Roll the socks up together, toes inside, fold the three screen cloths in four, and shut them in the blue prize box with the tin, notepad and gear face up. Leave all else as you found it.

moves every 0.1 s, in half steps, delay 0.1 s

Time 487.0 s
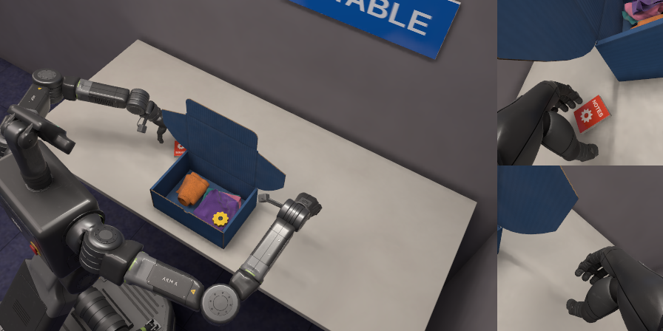C554 R553834442503600506550493586040t514519624i521574626m504574625r487574622l473577610e494800357 L445865539501600500400501496072t515496625i521410625m504410625r488409621l472407608e343806546

hold
L497498500500500500500
hold
hold
hold
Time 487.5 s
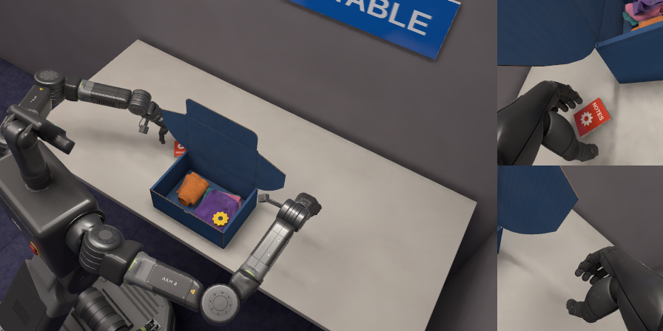C554 R553834442503600506550493586040t514519624i521574626m504574625r487574622l473577610e494800357 L445865539501600500400501496072t515496625i521410625m504410625r488409621l472407608e343806546

hold
L496496501
hold
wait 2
L507506499
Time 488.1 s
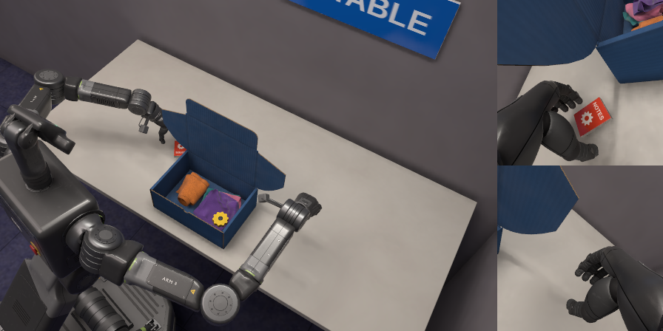C554 R553834442503600506550493586040t514519624i521574626m504574625r487574622l473577610e494800357 L445865539501600500400501496072t515496625i521410625m504410625r488409621l472407608e343806546

L516514496500498500500i500501500r500501500l500501500
L520518494t500499500m500501500
L516516496
L511514497500498500500
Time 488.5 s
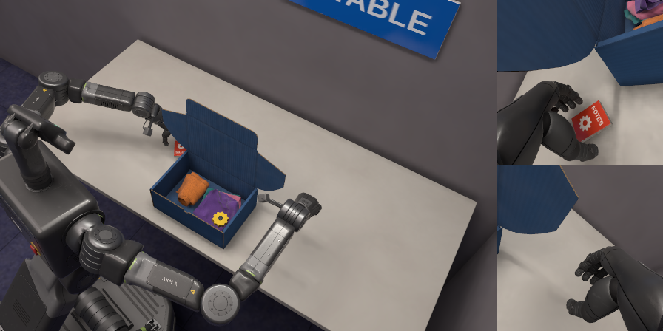C554 R553834442503600506550493586040t514519624i521574626m504574625r487574622l473577610e494800357 L449868538501600500400501495071t515496625i521411625m504410625r488410621l472409608e347808545

L506514497t500501500
L503512497501498499500t500499500l501503501
L501514499t500501500i500501500r500501500l500501501
L500514500t500495500i500503500m500501500
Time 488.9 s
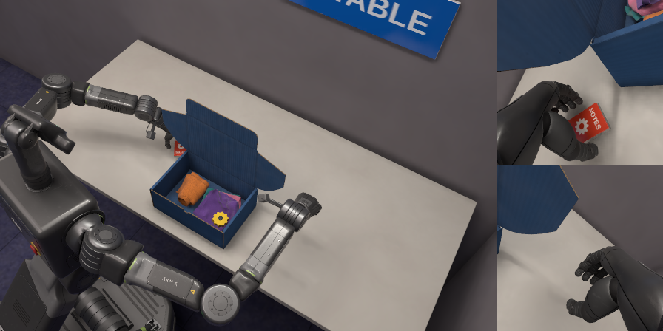C554 R553834442503600506550493586040t514519624i521574626m504574625r487574622l473577610e494800357 L450871538501600500400501494070t515496625i521411625m504410625r488410621l473410609e349810545

L497514500t500498500i500501500m500502500r500501500
L497510500t500495500i500503500r500501500
L497506500t500501500i500499500
Li500499500
